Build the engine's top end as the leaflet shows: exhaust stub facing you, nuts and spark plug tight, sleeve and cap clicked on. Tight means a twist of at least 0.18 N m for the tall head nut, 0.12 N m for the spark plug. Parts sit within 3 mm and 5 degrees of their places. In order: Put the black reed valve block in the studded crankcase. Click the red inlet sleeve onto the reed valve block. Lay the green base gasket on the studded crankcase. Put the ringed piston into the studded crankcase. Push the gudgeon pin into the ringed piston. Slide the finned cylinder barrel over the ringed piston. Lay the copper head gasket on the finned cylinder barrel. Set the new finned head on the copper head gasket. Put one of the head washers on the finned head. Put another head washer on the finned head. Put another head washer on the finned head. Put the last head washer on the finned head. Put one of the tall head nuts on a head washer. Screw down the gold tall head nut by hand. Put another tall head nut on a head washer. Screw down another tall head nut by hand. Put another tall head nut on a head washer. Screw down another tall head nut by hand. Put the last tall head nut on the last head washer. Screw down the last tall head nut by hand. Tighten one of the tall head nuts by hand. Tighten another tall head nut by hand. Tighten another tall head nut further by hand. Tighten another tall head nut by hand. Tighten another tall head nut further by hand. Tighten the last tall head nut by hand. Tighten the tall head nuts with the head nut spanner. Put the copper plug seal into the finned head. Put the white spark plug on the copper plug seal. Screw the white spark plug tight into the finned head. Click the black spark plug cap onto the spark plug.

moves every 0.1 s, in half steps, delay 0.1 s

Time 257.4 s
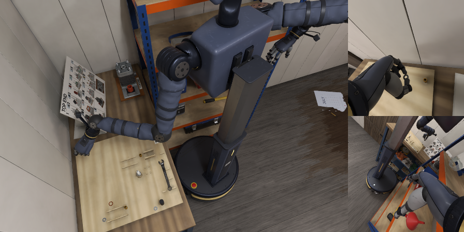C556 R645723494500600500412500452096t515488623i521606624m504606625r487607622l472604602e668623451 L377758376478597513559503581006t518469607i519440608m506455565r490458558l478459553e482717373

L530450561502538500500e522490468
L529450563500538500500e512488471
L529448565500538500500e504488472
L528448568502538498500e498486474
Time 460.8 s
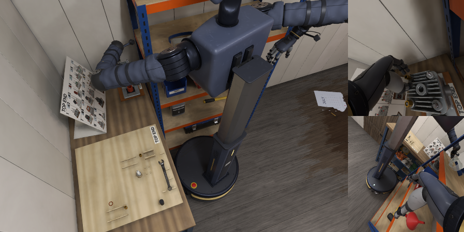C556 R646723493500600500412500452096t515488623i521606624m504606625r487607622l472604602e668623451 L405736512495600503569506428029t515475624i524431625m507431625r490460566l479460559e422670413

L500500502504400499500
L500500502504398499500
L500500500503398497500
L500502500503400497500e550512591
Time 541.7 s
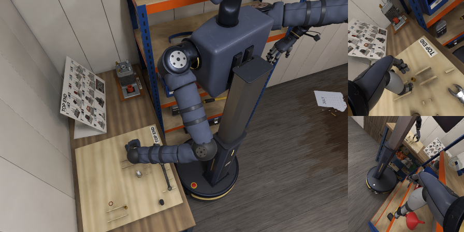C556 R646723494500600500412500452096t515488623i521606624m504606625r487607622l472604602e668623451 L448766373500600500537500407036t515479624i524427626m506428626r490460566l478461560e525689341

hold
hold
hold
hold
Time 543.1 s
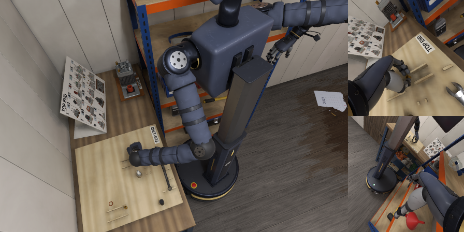C556 R646723494500600500412500452096t515488623i521606624m504606625r487607622l472604602e668623451 L448775373500600500537500407012t516464621i523437624m506436623r490460564l479461558e524692343

hold
L500500500
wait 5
Lt500495500i500505500m500505500
hold
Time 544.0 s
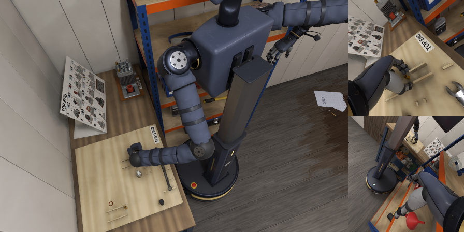C556 R646723494500600500412500452096t515488623i521606624m504606625r487607622l472604602e668623451 L448777373500600500537500407029t515476624i524432625m506431625r490460566l479461559e523693344

Lt500495500i500505500m500505500
Lt500496500i500505500m500505500
Lt500496500i500505500m500505500
Lt500496500i500505500m500506500
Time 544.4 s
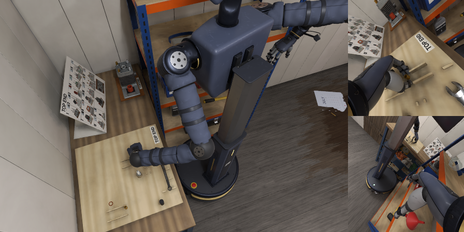C556 R646723494500600500412500452096t515488623i521606624m504606625r487607622l472604602e668623451 L448777373500600500537500407016t515469624i524439625m506438626r490460566l479461559e523693344

Lt500496500i500505500m500506500
Lt500496500i500505500m500506500
Lt500501500i499506500m500500499
Li499506500
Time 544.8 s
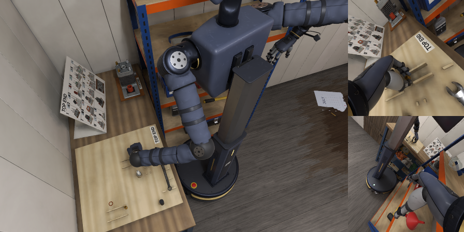C556 R646723494500600500412500452096t515488623i521606624m504606625r487607622l472604602e668623451 L448777373500600500537500407008t515467625i524444626m507443627r490460566l479461559e523693344

Lt500492498i499502499m500505498
Lt501484495i499503497m499509497r500500497l500500497
Li499502498l501500497
Lt501487496r500500497
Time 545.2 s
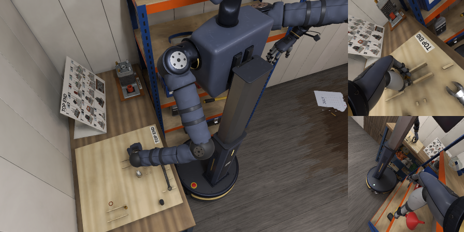C556 R646723494500600500412500452096t515488623i521606624m504606625r487607622l472604602e668623451 L448777373500600500537500407005t515465624i523447625m506443626r490460564l479461558e523693344

Li499504499r500500497l501499498
L500498500m500509496l500500498
L500494500t499489497r500500497l500500498
L500490500r500500497l500500498
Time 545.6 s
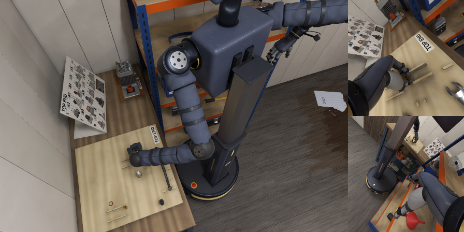C556 R646723494500600500412500452096t515488623i521606624m504606625r487607622l472604602e668623451 L448777373500600500537500407005t516464624i523446625m506443626r490460561l479460555e523693344

L500486500
L498470502t499488496r500499498l500499498
L497444505
L488428519502504500500
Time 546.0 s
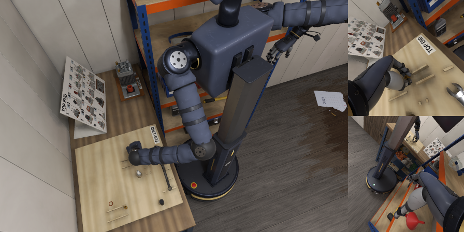C556 R646723494500600500412500452096t515488623i521606624m504606625r487607622l472604602e668623451 L448772373500600500537500407005t516465624i523447625m506444626r490459558l479460552e524691343

L477424542502508500500r500499498l500499499
L465430561500512500500t498488496i500503499
L460440575500514500500l500499499e455522500
L458450584500514500500r499498499e449544520
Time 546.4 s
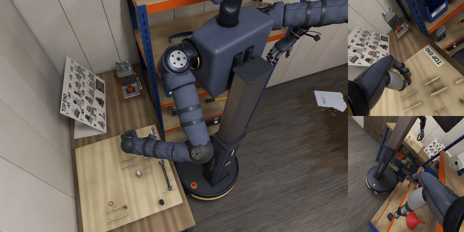C556 R646723494500600500412500452096t515488623i521606624m504606625r487607622l472604602e668623451 L443756383500600500530500405005t515465624i524447625m506444626r490458556l478459551e521687338

L459456587500512500500e436540517
L461460591500512500500e425530511
L463462591502510500500
L466462592502510500500
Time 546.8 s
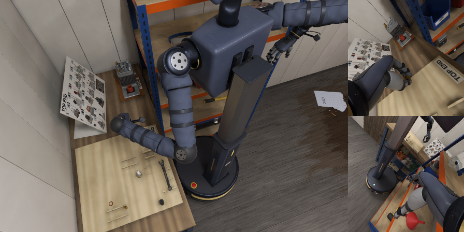C556 R646723494500600500412500452096t515488623i521606624m504606625r487607622l472604602e668623451 L434746403500600500521500402004t515465624i524447625m506443626r490457556l478458551e507695341

L466462592500510500500e405514516
L468462594500508500500e402510520
L471464595502508500500m499510495
L473466597502506500500t498489496i499502499
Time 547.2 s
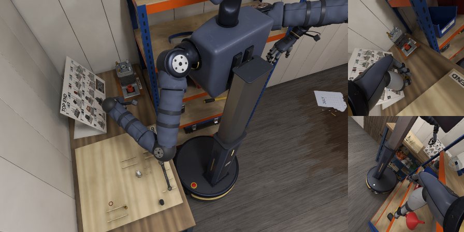C556 R646723494500600500412500452096t515488623i521606624m504606625r487607622l472604602e668623451 L426738423500600500515500401004t515465624i524447625m506443626r490457556l478458551e487699345

L475466596500506500500t498488496
L475464596500504502500
L477464598502504502500t499486496i499503499m500511495
L482466599t499485494i499504498m500512494e429508576
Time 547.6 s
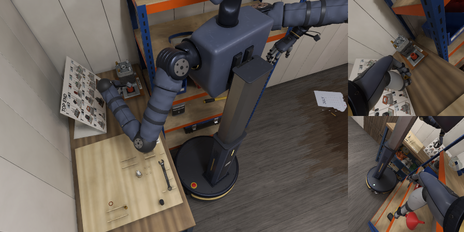C556 R646723494500600500412500452096t515488623i521606624m504606625r487607622l472604602e668623451 L421732441500600500511500401004t515465624i523447625m506444626r490457556l478458551e467701355

L484468600t499484494e437510584
L488470601e444508589
L490472601500498500500e454506593
L495474602500494500500
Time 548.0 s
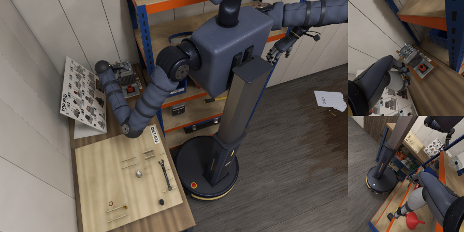C556 R646723494500600500412500452096t515488623i521606624m504606625r487607622l472604602e668623451 L417724466500600500510500400004t515464624i523447624m507443626r490457556l478458551e452702373

L501478602502492502500
L509488603502490502500
L519498600502486500500i500503499m498513493
L528512588502482500500
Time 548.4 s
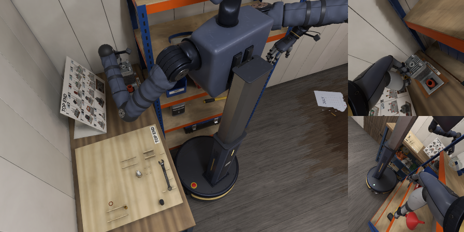C556 R646723494500600500412500452096t515488623i521606624m504606625r487607622l472604602e668623451 L417721488500600500517500401004t515464624i523447624m507443626r490457556l478458551e445704394

L536530568502478502500
L537542543500480502500
L531546520500484500500
L520534506502490500500t497488496i499500500
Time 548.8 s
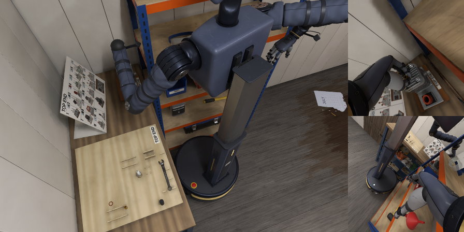C556 R646723494500600500412500452096t515488623i521606624m504606625r487607622l472604602e668623451 L423726501500600500529500404002t516463624i524448624m504444626r490457556l478458551e450708407

L508516500t496491497i500498501m501512494
hold
Lm501511494
Li500501500
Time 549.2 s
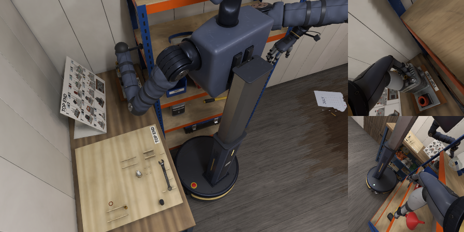C556 R646723494500600500412500452096t515488623i521606624m504606625r487607622l472604602e668623451 L426731502500600501534501406004t515464624i524446625m506444626r490457556l478458551e453710407

hold
Lt497491497m499509496
Lt498493498i499500500m499507497
Li500499500r500500501
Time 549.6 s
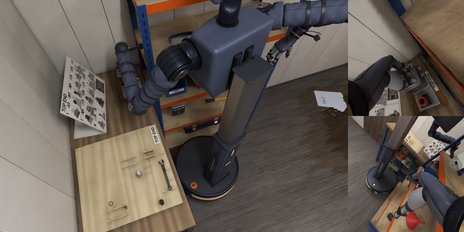C556 R646723494500600500412500452096t515488623i521606624m504606625r487607622l472604602e668623451 L426731502500600501533501406005t515465624i524447625m506444626r490457556l478458551e453710407

hold
Li499503499
hold
L502502500
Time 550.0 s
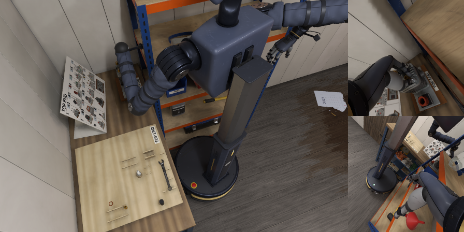C556 R646723494500600500412500452096t515488623i521606624m504606625r487607622l472604602e668623451 L426731502500600501533501406006t515466624i524447625m506444626r490457556l478458551e453710407

L502508500t498491497i500501499m500508496
L502510500t499488497i500502499m500509496
L502512500t499487496i500503499r500500499
L500512500m499510495
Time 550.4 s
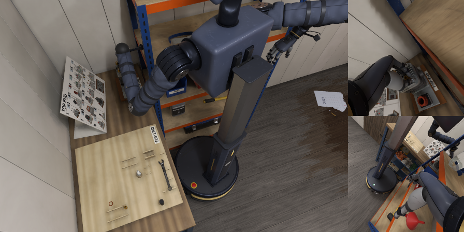C556 R646723494500600500412500452096t515488623i521606624m504606625r487607622l472604602e668623451 L426732502500600501533501406005t514466625i523448625m507444626r490457556l478458551e454710406

L500512500t499488496
L500512500i499502499
L500512498
L500512498
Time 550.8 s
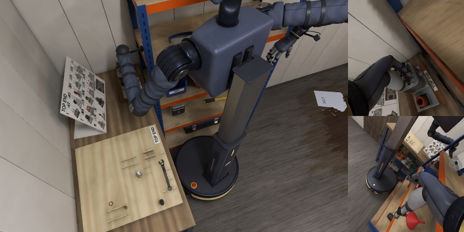C556 R646723494500600500412500452096t515488623i521606624m504606625r487607622l472604602e668623451 L426735502500600501533501406004t514465624i523448625m506444626r490457556l478458551e455711406

L500508498
L500506498t499487496i499503499m499511495
Lt500485495i499504499
Lt500483494i499505498m499512494
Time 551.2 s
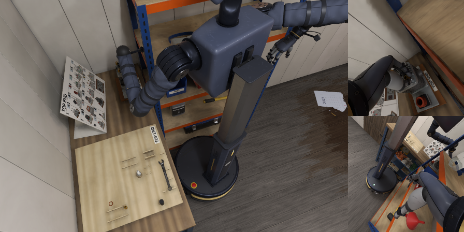C556 R646723494500600500412500452096t515488623i521606624m504606625r487607622l472604602e668623451 L426736502500600501533501406004t514465624i523448625m506444625r490457556l478458551e455711405

L498500500
Lm500513494
hold
hold
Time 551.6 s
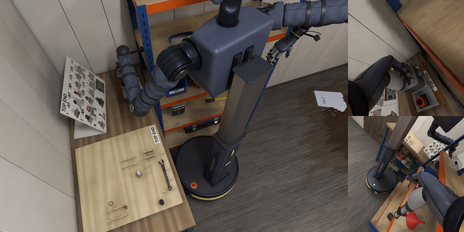C556 R646723494500600500412500452096t515488623i521606624m504606625r487607622l472604602e668623451 L426736502500600501533501406003t515465624i523449624m505444625r490457556l478458551e455711406

hold
hold
hold
L498502498
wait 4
L500502498498536500500
L499502496498572500500
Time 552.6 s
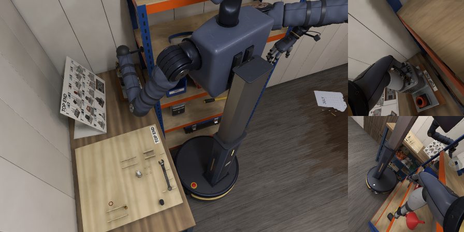C556 R646723494500600500412500452096t515488623i521606624m504606625r487607622l472604602e668623451 L427736502500600501530501405003t515465624i523449624m506444625r490457556l478458551e455711406

L499502496500584500500
L499502496502586498500t498484494m500513493
L499502496500588498500e463466537
L499502496500588498500
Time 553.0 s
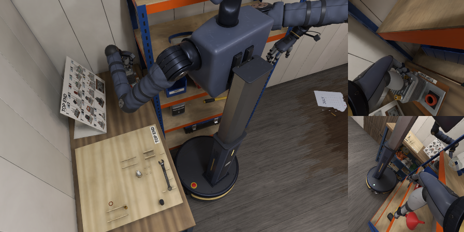C556 R646723494500600500412500452096t515488623i521606624m504606625r487607622l472604602e668623451 L426736501500600500469500405003t516464624i523448624m507444626r490457556l478458551e444703406

L500502498500588498500
L499502496500588498500
L497502497500588500500
L497502497500588500500
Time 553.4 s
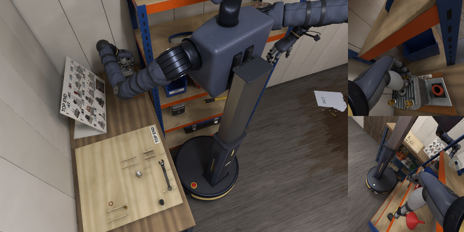C556 R646723494500600500412500452096t515488623i521606624m504606625r487607622l472604602e668623451 L426736501500600500417500444004t515465624i523448624m507444625r490457556l478458551e438695418

L498500498500586498500t497485495i499503499
L498500498498580498500
L498500498498550500500
L500500498500518500500t498485495i500502499
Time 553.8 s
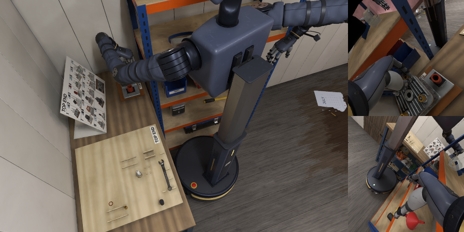C556 R646723494500600500412500452096t515488623i521606624m504606625r487607622l472604602e668623451 L426736501501600500400501501004t515465624i523448624m507444625r490457556l478458551e437685435

L500500498t498487495i500501499m498512494
Lt498488496m498511495
Lt498487495
Lt499485495i499502500m499513494e491490496
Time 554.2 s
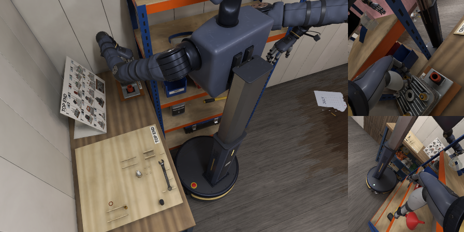C556 R646723494500600500412500452096t515488623i521606624m504606625r487607622l472604602e668623451 L426736501501600500400501504004t514465624i523448624m506444625r490457556l478458551e437684437

Lt499487496i500501500m499512494e482478492
Lt499489497i500500501m500511495e477474491
Le480474492
Le480472494
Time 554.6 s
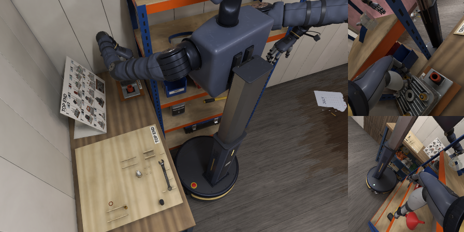C556 R646723494500600500412500452096t515488623i521606624m504606625r487607622l472604602e668623451 L426736501501600500400501504005t514465624i523448625m506444626r490457556l478458551e434680436

Lt499486495i499502498m499511494e483470496
Lt499485495i499503498m498512494e483470498
Lt499483494m498513493e485470499
Le486470501
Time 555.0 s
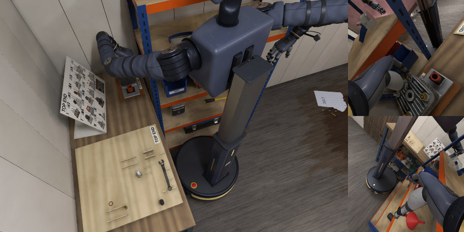C556 R646723494500600500412500452096t515488623i521606624m504606625r487607622l472604602e668623451 L426736501501600500400501504004t514465624i523448624m506444625r490457556l478458551e430674435

Lt500486495i500501500m499512494e486466503
Lt502492497m500506498e489468505
Lt502490497i500502500
Lt501489497i499503499m500507497
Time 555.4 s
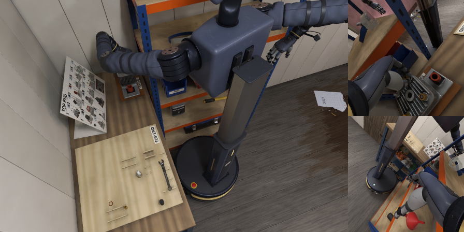C556 R646723494500600500412500452096t515488623i521606624m504606625r487607622l472604602e668623451 L426736501501600500400501504003t515464624i523448625m506444626r490457556l478458551e427667436

Lm499508496
Lt500488496i499502499
Li500502499
hold
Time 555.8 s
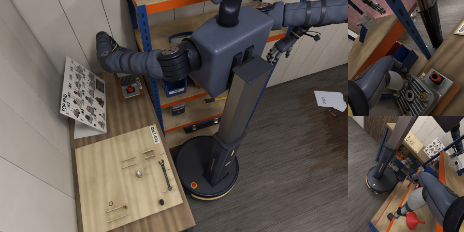C556 R646723494500600500412500452096t515488623i521606624m504606625r487607622l472604602e668623451 L426736500501600500400501504004t515465624i523449625m505444626r490457556l478458551e427666436

L498502500500520502500
L498502500500550502500e522486552
L498500500498568500500
L496500501498574500500t498487496i499502499m500510496
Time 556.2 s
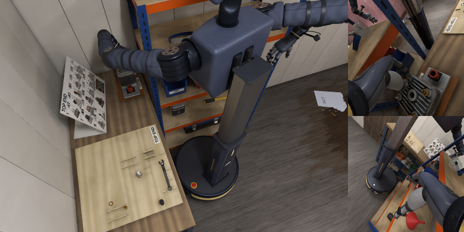C556 R646723493500600500412500452096t515488623i521606624m504606625r487607622l472604602e668623451 L426736501500600500404500528002t516464624i523449624m505444626r490457556l478458551e429665441

L496500501500574500500t497489496m501509496
L498500500500574500500t497488496m500510496
L498500500498554500500t497486495i499504499m500512495
L498500500498524500500t497485494
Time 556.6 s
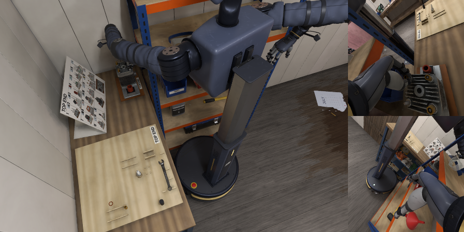C556 R646723494500600500412500452096t515488623i521606624m504606625r487607622l472604602e668623451 L425736501501600500432501573002t517464624i523449624m506444626r490457556l478458551e437664453

Lt496487495i500502499m500510495
L498500498500500502500t496490497i500500499m499509496
hold
Lm499510495
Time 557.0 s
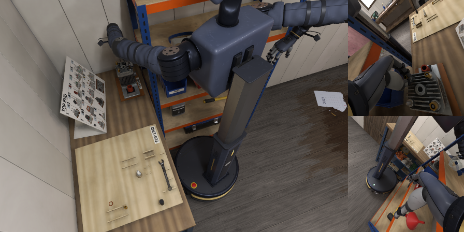C556 R646723494500600500412500452096t515488623i521606624m504606625r487607622l472604602e668623451 L425736501500600499436501577002t516464624i523450624m506443626r490457556l478458551e438664455

L500500500t496489496
hold
Lt498495498m500505498
L500500500500498500500t501500500m500500501
Lt500502500i500498500m500499500
L500502500500498500500t500503500i500497500m500497499
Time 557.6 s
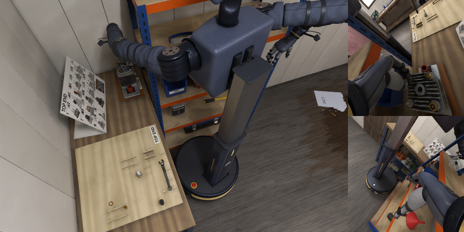C556 R646723494500600500412500452096t515488623i521606624m504606625r487607622l472604602e668623451 L425736501500600499435500576004t516465624i523449623m505442627r490457556l478458551e438664455

L500502500500474500500t500504500i500495500m500497499
L500500500500432500500t500507500i501489501m500491499r500501502l500501501
L500500500500404500500t499508500i501484501m500490500r500504504l501503503e455504438
L498500498500394500500i501488502m501493500r500501505l500501504
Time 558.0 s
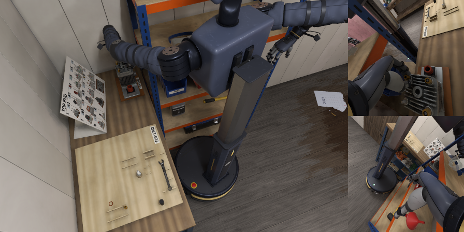C556 R646723494500600500412500452096t515488623i521606624m504606625r487607622l472604602e668623451 L425736501500600499414500551018t516471624i523440624m505435626r490458557l478459551e436665451

L497500497502390500500i500494501r500501503l500501503
L500500498502390500500r500499504l500499504e446506381
L502498498502392500500r500499504l501501504
L502498500502392500500r500499503l501501504
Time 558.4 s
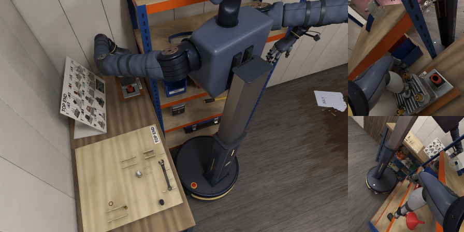C556 R645723493500600500412500452096t515488623i521606624m504606625r487607622l472604602e668623451 L425736501500600499404499473029t515475624i524431625m506431626r490459562l478460556e424666431

L500498500502398500500r500500502
L502498500502408500500e480474422
L502500500502416502500r500501501
L500500500502426502500
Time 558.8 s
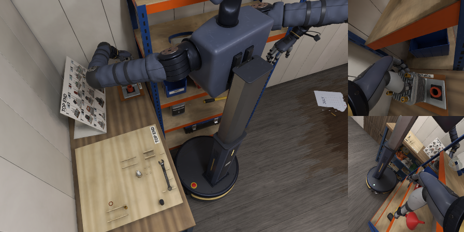C556 R646723494500600500412500452096t515488623i521606624m504606625r487607622l472604602e668623451 L425736501500600498447499415029t515475624i524431625m506431626r490459565l479461559e419664410

L502500500502436500500r500501501
L504500499500440500500
L504502499500438500500e504516481
L502500502500434500500e513548476
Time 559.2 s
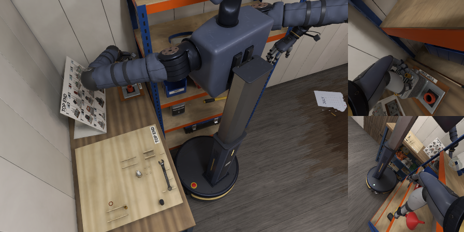C556 R646723494500600500412500452096t515488623i521606624m504606625r487607622l472604602e668623451 L425736501500600499492499400029t515475624i524431625m506431626r490460566l479461560e417659404

L500500500500430500500e521566483
L496498501502436502500e521562493
L496500501500462502500
hold
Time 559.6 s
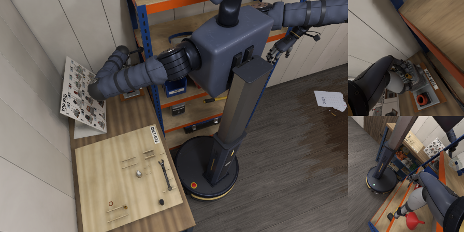C556 R646723494500600500412500452096t515488623i521606624m504606625r487607622l472604602e668623451 L425736501500600500538500408029t515475624i524431625m506431626r490460566l479461560e421670400

L498500500500498500500
hold
hold
hold
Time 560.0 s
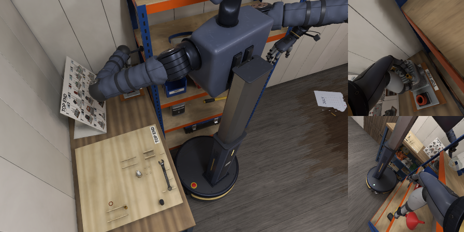C556 R646723494500600500412500452096t515488623i521606624m504606625r487607622l472604602e668623451 L425736501500600500540500408029t515475624i524431625m506431626r490460566l479461560e421672400

L502500500
L502500500
hold
hold
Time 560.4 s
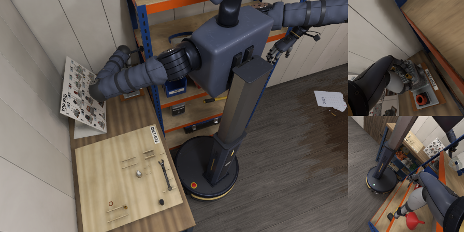C556 R646723494500600500412500452096t515488623i521606624m504606625r487607622l472604602e668623451 L425736501500600500540500408029t515475624i524431625m506431626r490460566l479461560e421672400

L502502502t500499500i500501500m500503499
L503502505t500495500i500505500m500506499
Lm500505500
Lt500496500i500505500m500504500
Lt500496500i500505500m500504500
